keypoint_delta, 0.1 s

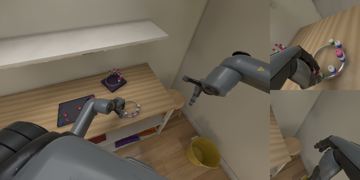R 306 427 309, 0 100 0, 61 0 79, 96, tips 17 -13 122, 29 106 123, 6 107 125, -18 107 121. L -98 651 351, -1 100 0, -39 0 -92, 9, tips 17 -33 123, 25 -60 125, 6 -57 125, -13 -40 67. Camera 1500, 0 78 63, 100 0 0

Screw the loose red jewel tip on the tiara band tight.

R500500500 L500501500503499507497499491t500497499i500504499m500499499r500500497
